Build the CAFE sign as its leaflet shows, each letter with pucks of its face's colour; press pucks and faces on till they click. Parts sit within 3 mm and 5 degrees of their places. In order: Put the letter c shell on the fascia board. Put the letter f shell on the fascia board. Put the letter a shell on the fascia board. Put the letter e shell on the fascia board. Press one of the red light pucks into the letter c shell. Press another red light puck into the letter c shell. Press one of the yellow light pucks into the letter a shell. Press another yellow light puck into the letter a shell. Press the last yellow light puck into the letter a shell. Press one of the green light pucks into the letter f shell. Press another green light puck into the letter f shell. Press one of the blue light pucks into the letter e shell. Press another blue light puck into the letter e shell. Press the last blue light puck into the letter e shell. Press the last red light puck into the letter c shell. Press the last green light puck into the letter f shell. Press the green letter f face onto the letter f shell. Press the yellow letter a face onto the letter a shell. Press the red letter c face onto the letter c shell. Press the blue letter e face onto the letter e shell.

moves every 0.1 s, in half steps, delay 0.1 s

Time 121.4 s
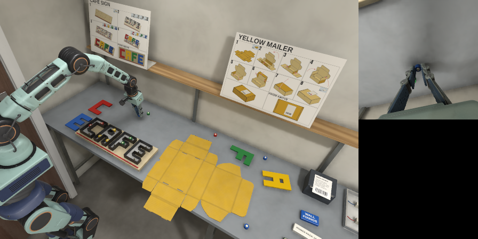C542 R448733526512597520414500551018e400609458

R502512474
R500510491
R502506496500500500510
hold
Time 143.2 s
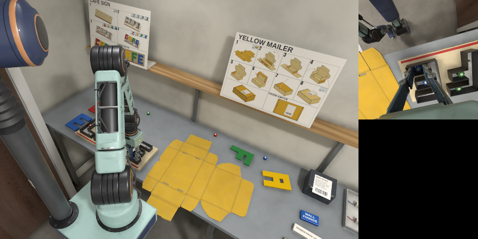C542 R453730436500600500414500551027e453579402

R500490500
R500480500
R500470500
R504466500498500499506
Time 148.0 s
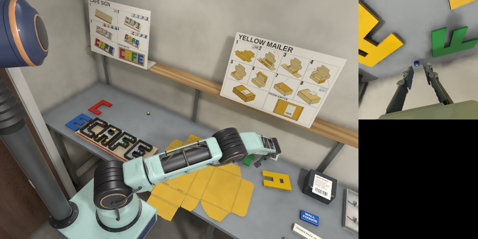C542 R628729446531580552414500551033e545628367

R513526515
R509520513
R506514510
R504508506
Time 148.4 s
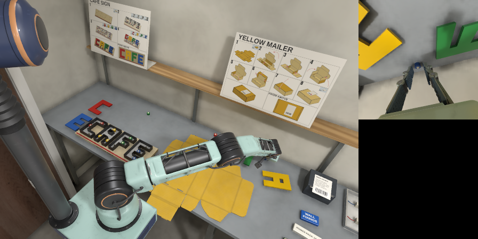C542 R631734449530580552414500551033e545636370

hold
hold
hold
R500500500500500500476
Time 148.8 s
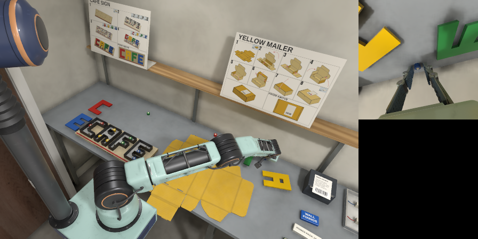C542 R631735450531580552414500551033e545638371

hold
hold
hold
hold
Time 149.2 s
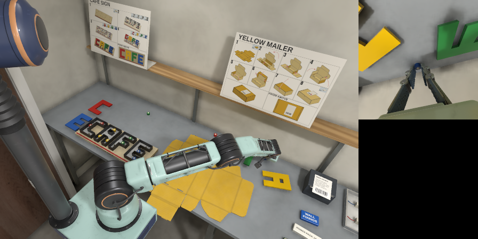C542 R631735450531580552414500551019e545638371

hold
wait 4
R501500498
hold
hold
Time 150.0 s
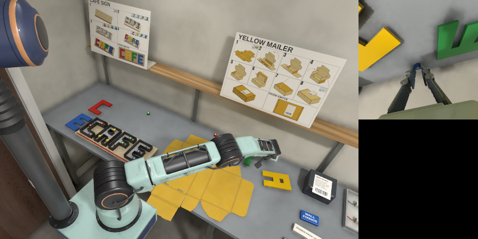C542 R631735450531580552414500551018e545638371

hold
R496486494
R493472483
R486464457
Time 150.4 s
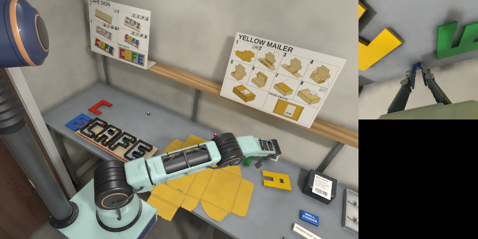C542 R631733449531580552414500551018e545636370

R477468430
R471480405
R466494389
R464500384
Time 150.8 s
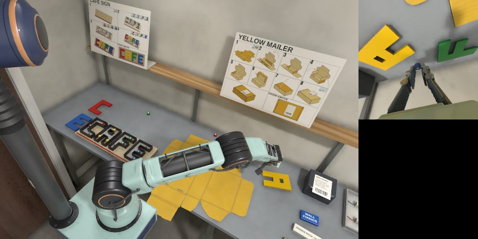C542 R626728432532580551414501551018e546622357

R464500384
R464500384
R466504389
R473518411
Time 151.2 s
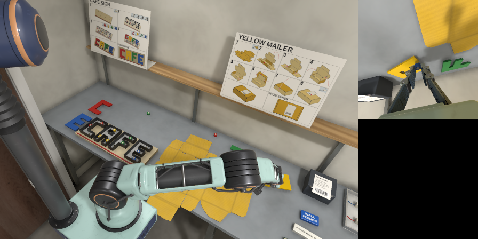C542 R618728407532580551414501551018e545613334

R482534437
R490538466
R497528487
R499516497
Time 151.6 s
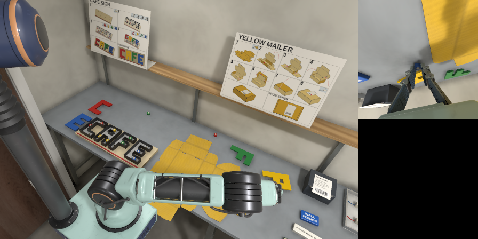C542 R615734395531580552414500551018e543616321

R500508500500500500510
R500502500
hold
hold
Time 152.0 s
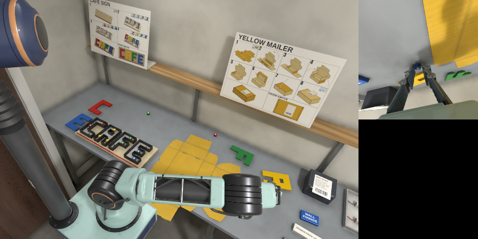C542 R614735395531580552414500551028e544618320

R501502498497500501500
R502504501484500510500
R501504503470500521500
R503504504458500526500
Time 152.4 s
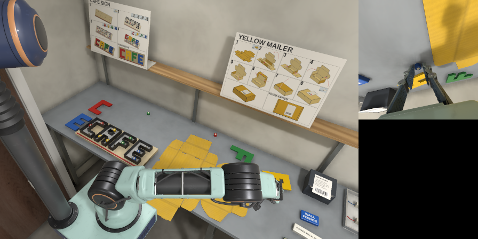C542 R615735395527585546414500551028e544615326

R504502502450502529500
R504502504451502527500
R505500507457500523500
R504498504466500519500
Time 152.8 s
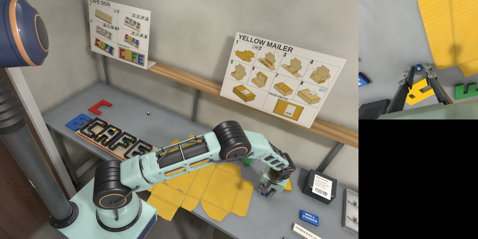C542 R615735396507599514414499551028e543614359

R501500503479500512500
R499500502489500504500
hold
hold
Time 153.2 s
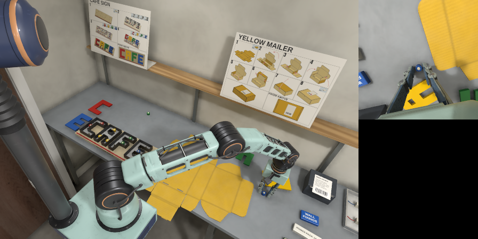C542 R616735396500600500414500551028e543624370

hold
R497502501
R496502500500500500480
hold
hold
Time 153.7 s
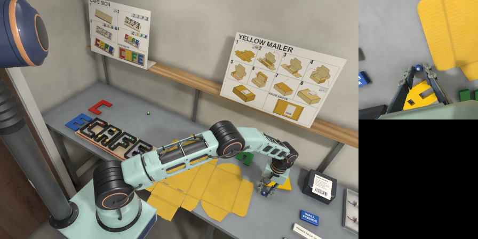C542 R615736397500600500414500551028e543623370

hold
hold
hold
hold
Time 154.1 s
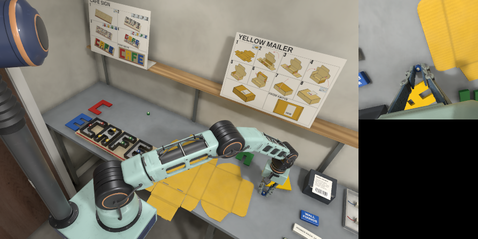C542 R615736396500600500414500551018e543623370

hold
R495484502
R483472507
R457472519
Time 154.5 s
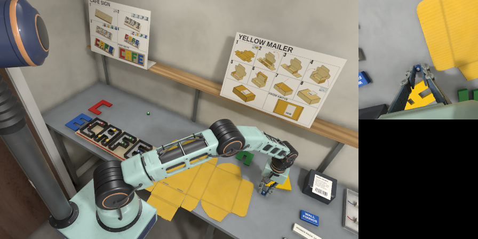C542 R614733397500600500414500551018e543622370

R427482530
R403488541
R390490546
R382490548
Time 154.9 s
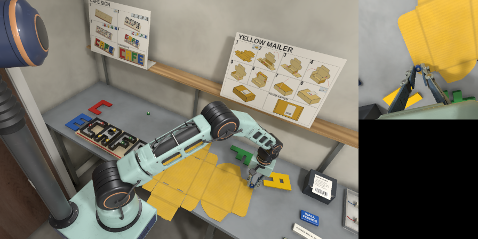C542 R597730404501600500414501551018e536608373

R382490548
R385492547
R382492548
R385490547
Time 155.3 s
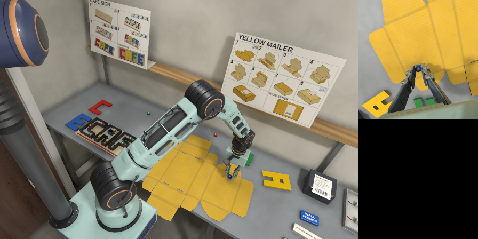C542 R572728414501600500414501551018e524594381

R385490547
R385492547
R382492548
R385492547
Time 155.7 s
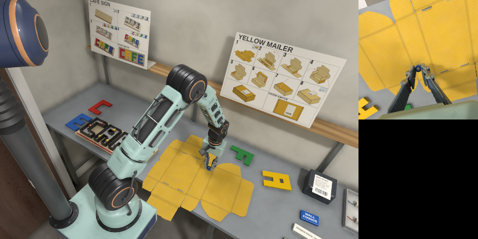C542 R546726425501600500414501551018e510586387

R386492548
R386492548
R382490548
R385492546
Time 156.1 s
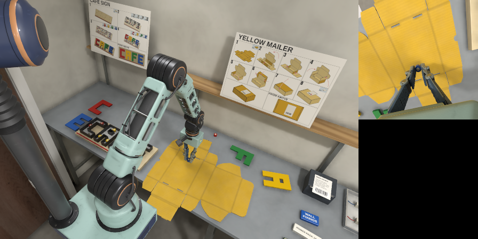C542 R521724435500600500414500551018e496581394

R387492546
R385492547
R385492547
R386492548500500500500
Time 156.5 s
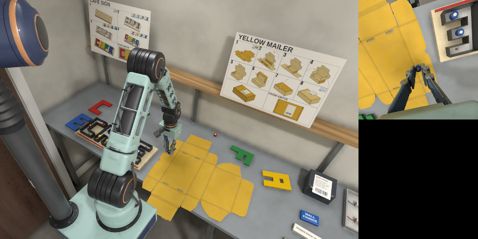C542 R495722445500600500414500551018e481579399

R389492547
R400494544
R418496535
R444504523
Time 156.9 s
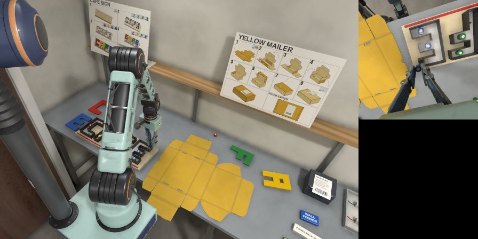C542 R473721455500600499414501551018e466580403

R467510513
R486508506
hold
hold
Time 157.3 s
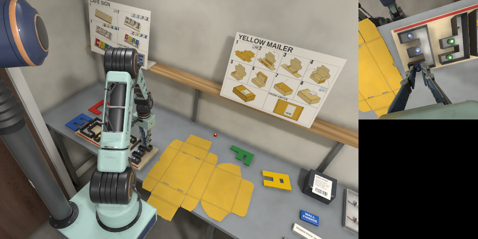C542 R466722458500600500414500551018e462582405

hold
R500508500
R500516500
R499516502
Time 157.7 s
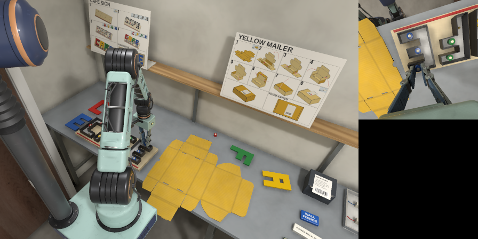C542 R466723458500600500414500551018e462582406

R501514503
R500512500
R499512497
R499514497
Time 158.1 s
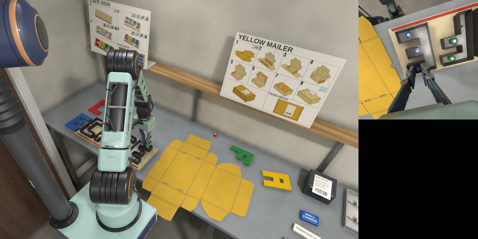C542 R466726458500600500414500551018e462584408

R500518500
R502522501
R500522500
R500516500
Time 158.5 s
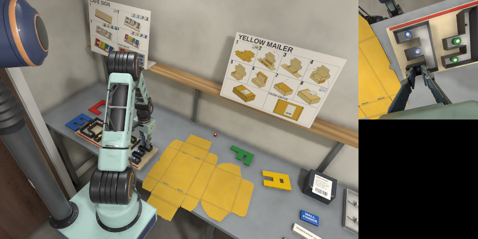C542 R466730458500600500414500551018e462587409

R500516500
hold
hold
R500508500
R500502500500500500510
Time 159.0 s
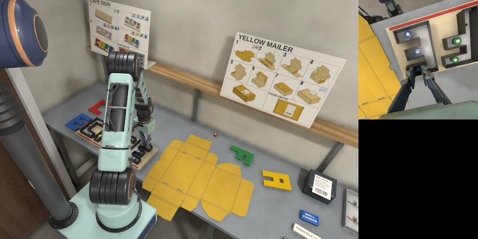C542 R466730458500600500414500551018e462587410

R500500500500500500508
hold
hold
hold
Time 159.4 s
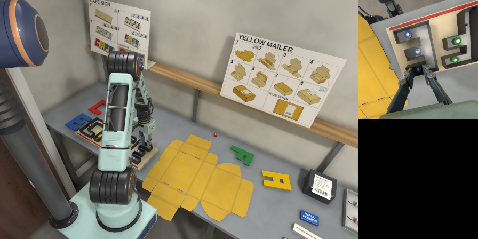C542 R466730458500600500414500551026e462587410

hold
R500490500
R500480500
R500470500
R504466502500500500506
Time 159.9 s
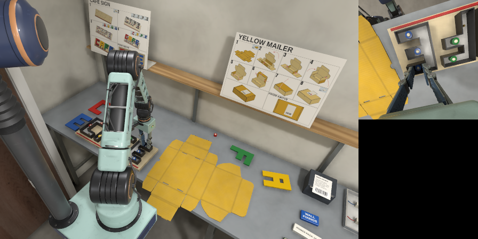C542 R466727458500600500414500551026e462585408

R527474509501500498500
R558488518504500497500
R589498529506500496500
R608504534510500494500
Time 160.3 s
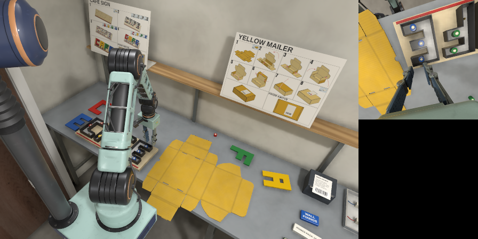C542 R474722460501600502414500551032e464583406

R616506536513500493500
R621506536515500492500
R623504537516500490500
R623504537517500488500
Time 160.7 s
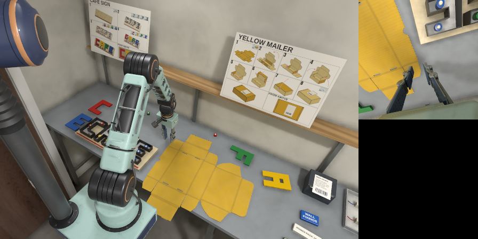C542 R500723468506599511414500551032e476586407

R620506538519500489500
R620506538519500489500
R622504538516500490500
R622504538516500490500
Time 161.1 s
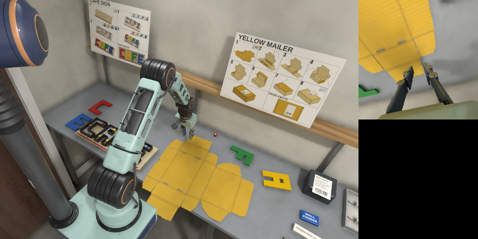C542 R526724476514596523414500551032e488591407

R622506538516500490500
R616506536515500492500
R605506532513500493500
R589506529510500494500
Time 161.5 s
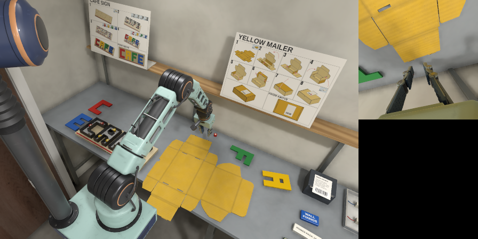C542 R552725484519592533414500551032e503600406

R560512523
R534516517504500497500
R511512510
R503502504
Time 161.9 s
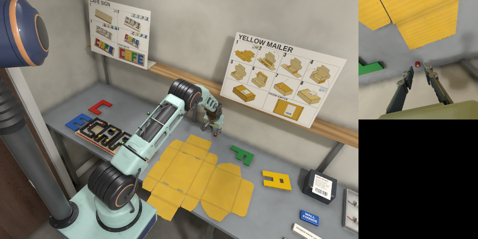C542 R564728489521591536414500551032e511609406

hold
hold
R503510504
R507520508
